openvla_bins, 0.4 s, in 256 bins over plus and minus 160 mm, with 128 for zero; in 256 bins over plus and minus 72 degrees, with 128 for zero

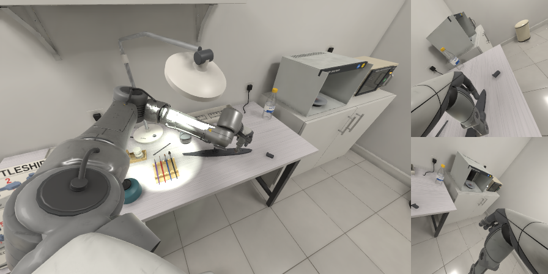R 560 71 325, 0 75 66, 57 -54 62, 104, tips 9 -10 133, 25 112 135, 7 113 135, -11 113 131. L 175 53 729, 0 75 66, -71 46 -53, 17, tips 16 -27 122, 17 -75 124, 7 -47 80, -11 -44 71. Base. Head 34 41. Camera 626, 0 -75 -66

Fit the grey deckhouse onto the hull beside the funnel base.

128 128 128 128 128 128 255 128 128 128 128 128 128 128 128 128 128 128 128 202 121 151 128 111 113 42 128 128 128 128 128 128 128 128 128 128 128 128 128 128 128 128 128
